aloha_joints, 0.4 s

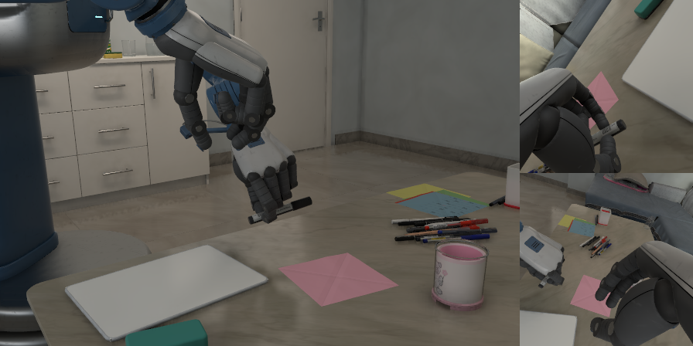R joints 14 76 -18 101 107 -56 -20, 624 -473 761, -13 30 -95, 85 53 5, 26, tips 21 43 177, 34 90 178, 9 90 178, -14 57 94, -30 55 85. L joints 48 10 -82 90 23 -55 23, 643 -221 538, 21 5 -98, -50 86 -6, 1, tips 24 -50 154, 26 -81 156, 9 -64 89, -15 -60 80, -31 -59 73. Torso joints 213. Camera 825 -1174 898, -19 95 -26, 98 19 -2
[0.844, 0.177, -1.433, 1.573, 0.403, -0.951, 0.393, 0.01, 0.024, -0.050, 0.154, 0.026, -0.081, 0.156, 0.009, -0.064, 0.089, -0.015, -0.060, 0.080, -0.031, -0.059, 0.073, 0.240, 1.329, -0.311, 1.769, 1.864, -0.986, -0.356, 0.19, 0.021, 0.043, 0.177, 0.034, 0.090, 0.178, 0.009, 0.090, 0.178, -0.014, 0.057, 0.094, -0.030, 0.055, 0.085, 0.213]

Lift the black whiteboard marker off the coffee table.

[0.913, 0.161, -1.542, 1.608, 0.356, -0.882, 0.245, 0.00, 0.026, -0.063, 0.148, 0.028, -0.068, 0.149, 0.009, -0.064, 0.089, -0.014, -0.060, 0.080, -0.030, -0.059, 0.073, 0.364, 1.179, -0.340, 1.609, 1.948, -1.205, -0.558, 0.19, 0.021, 0.042, 0.177, 0.033, 0.090, 0.179, 0.009, 0.090, 0.178, -0.014, 0.057, 0.094, -0.030, 0.055, 0.085, 0.211]
